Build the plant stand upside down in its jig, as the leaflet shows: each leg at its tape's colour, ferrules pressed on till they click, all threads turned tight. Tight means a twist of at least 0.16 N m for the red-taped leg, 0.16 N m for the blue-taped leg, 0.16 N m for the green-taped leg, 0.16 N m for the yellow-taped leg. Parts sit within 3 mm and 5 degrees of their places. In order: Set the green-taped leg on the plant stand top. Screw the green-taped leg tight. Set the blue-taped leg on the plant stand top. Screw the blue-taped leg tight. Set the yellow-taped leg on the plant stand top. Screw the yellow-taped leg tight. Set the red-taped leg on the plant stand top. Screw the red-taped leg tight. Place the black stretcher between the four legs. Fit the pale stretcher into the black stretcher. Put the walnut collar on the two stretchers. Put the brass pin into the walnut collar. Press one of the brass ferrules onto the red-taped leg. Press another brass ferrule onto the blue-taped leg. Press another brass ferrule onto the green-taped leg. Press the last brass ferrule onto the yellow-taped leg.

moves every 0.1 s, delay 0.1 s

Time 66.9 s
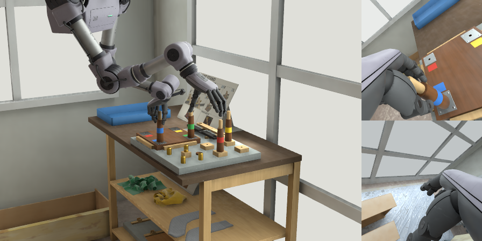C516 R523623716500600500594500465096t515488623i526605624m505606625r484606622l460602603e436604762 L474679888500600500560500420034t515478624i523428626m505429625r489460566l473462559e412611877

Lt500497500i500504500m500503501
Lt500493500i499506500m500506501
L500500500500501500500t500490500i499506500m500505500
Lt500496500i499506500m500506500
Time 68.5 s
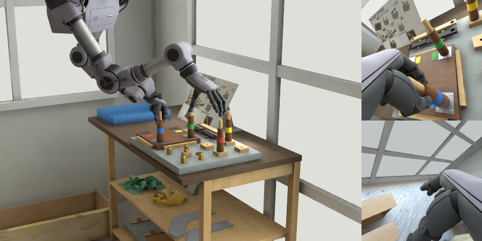C516 R523623716500600500594500465096t515488623i526605624m505606625r484606622l460602603e436603762 L474679888499600501441500419020t515471624i522435625m505437625r489460559l473461553e386599883

L501500500499552500500r500499498l500499498
L501500500499551499500
L501499500499547499500
L501499500499542500500
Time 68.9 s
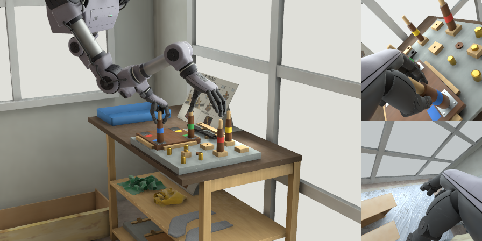C516 R523623716500600500594500465096t515488623i526605624m505606625r484606622l460602603e436603762 L474679888499600501403499474020t515471624i522435625m505437625r488458556l472461551e383589901

L501499500499538500500
L501500501499537500500
L501500500499537501500
L501500500499539501500
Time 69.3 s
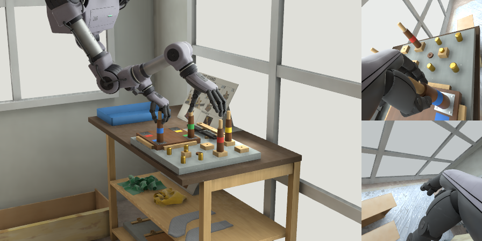C516 R523622716500600500594500465096t515488623i526605624m505606625r484606622l460602603e436604762 L474679888500600501408500540020t515471624i522435625m505437625r488458556l472460551e390584916

L501500500499540501500
L501500500500542501500
L501500500500546501500
L501500500499551502500
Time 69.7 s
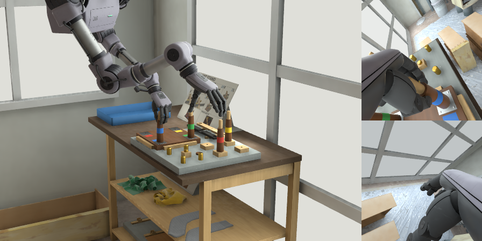C516 R523622716500600500594500465096t515488623i526605624m505606625r484606622l460602603e436603762 L474680888501600502446499584020t515471624i522435625m505437625r488458556l472460551e406577931

L501499499499553502500
L500499499499554502500
L500500499499554502500
L500500500500553502500
